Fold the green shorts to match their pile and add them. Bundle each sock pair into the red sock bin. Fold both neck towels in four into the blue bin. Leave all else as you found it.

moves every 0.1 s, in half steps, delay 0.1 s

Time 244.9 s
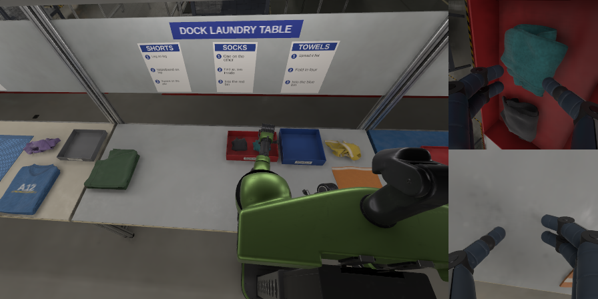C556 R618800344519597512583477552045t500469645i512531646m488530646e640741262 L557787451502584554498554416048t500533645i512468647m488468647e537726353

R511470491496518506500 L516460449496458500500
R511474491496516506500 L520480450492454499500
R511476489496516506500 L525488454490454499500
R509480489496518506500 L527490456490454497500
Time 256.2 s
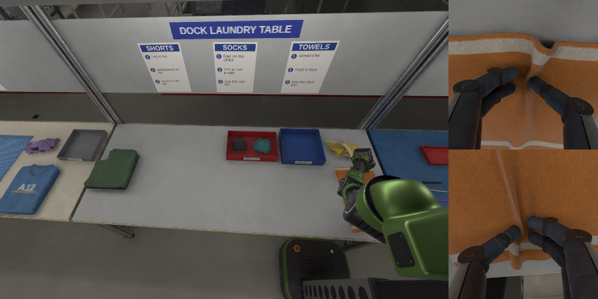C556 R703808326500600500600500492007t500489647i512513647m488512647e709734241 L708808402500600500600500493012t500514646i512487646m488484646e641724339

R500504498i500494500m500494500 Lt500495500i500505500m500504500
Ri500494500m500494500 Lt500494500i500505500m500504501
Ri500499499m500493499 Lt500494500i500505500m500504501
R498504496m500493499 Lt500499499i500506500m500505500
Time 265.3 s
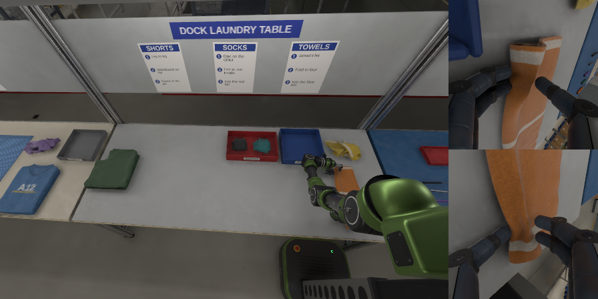C556 R669805328570571495571429495028t500477646i512522647m488522646e715745284 L674805405570571495571429495028t500524646i512478647m488478647e611734335

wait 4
R500498498
R486496499 L488496499
R466494500 L470494500
R452486501 L454488503
R450478502500502502500 L446480506500498502500
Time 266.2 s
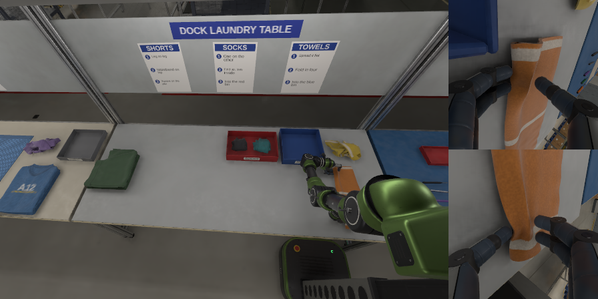C556 R665804328570571495571429495028t500477646i512522647m488522646e711745285 L670804405570571495571429495028t500524646i512478647m488478647e610734335

R458466501501502508500 L449470510501498508500
R468456500501500514500 L453462513501500514500
R482448499502500522500 L461454517501500520500
R494444498502500526500 L467450518502500524500
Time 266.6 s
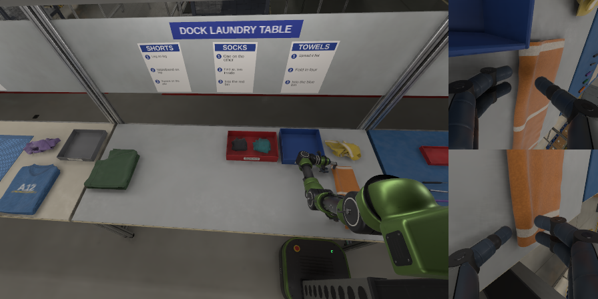C556 R658798328566575495575434495028t500477646i512522647m488522646e710745286 L662799408566575495575434495028t500524646i512478647m488478647e607736331

R510444499502500528500 L474448524502500528500
R524446498502500530500 L480448528502500528500
R538452499502500530500 L486452529502500526500
R548456499502500530500 L490454529502500524500
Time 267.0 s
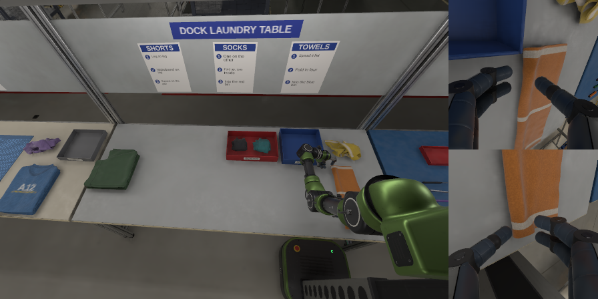C556 R661790328552585496585448494028t500477646i512522647m488522646e718745282 L658791412554584496584446494028t500524646i512478647m488478647e607736331

R554462498502500528500 L494460527502500522500
R558466498502500526500 L498462526502500522500
R546474499501500518500 L499472518501500516500
R528484498
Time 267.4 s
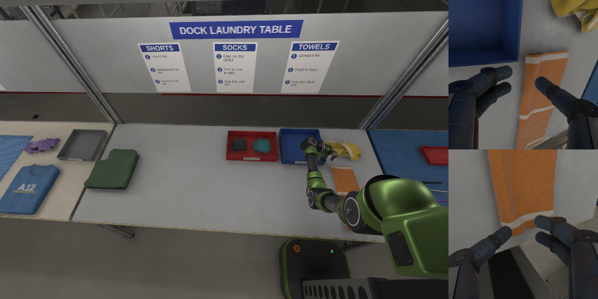C556 R669784329539592497592461493028t500477646i512522647m488522646e727743273 L657786417544590497590456494028t500524646i512478647m488478647e609735334

hold
hold
R500500498 L500498500
hold
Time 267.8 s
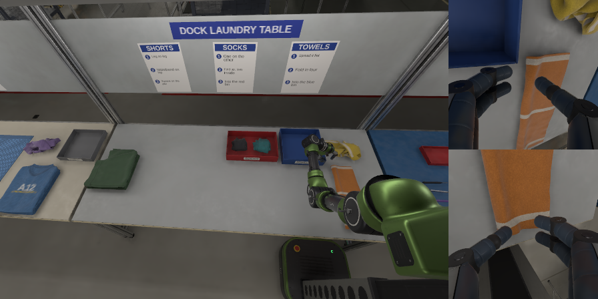C556 R671783329537593497592462493028t500477646i512522647m488522646e728743272 L657785417542591497590458494028t500524646i512478647m488478647e609735334

hold
hold
R502500496
L502498498
hold
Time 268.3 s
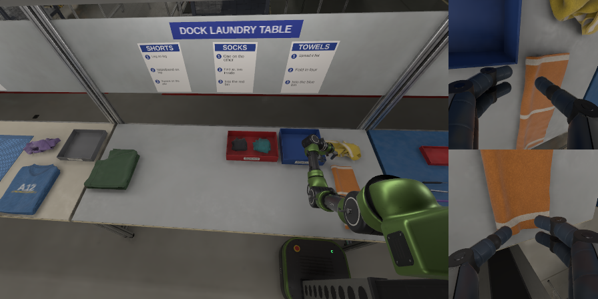C556 R671784328538593497592462493028t500477646i512522647m488522646e728743271 L657785417542591497590458494028t500524646i512478647m488478647e609735334

hold
hold
R539486513500512506500t500494500i500506500m500506500 L487478487501492508500t500506500i500494500m500494500
R576472529503524512500t500489500i500511500m500511500 L474458476499484516500t500509500i500490500m500491500
R607462540503536518500 L463442465500478522500
